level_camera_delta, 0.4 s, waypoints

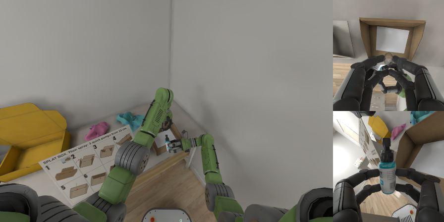R 10 688 363, -97 23 -5, 14 72 68, 27, tips 18 -23 130, 18 20 130, -18 21 129, -18 -23 130. L -12 588 450, 0 100 0, 85 0 52, 13, tips 18 15 145, 18 -15 146, -18 -3 145, -18 6 145. Base. Camera 782, 0 70 72, 100 0 0

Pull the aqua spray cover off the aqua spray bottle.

R502501494485500496485t500519488i500471479m500471481r500531479 L500539498500500500487t500469481i501546466m500542464r500457464 B500500500
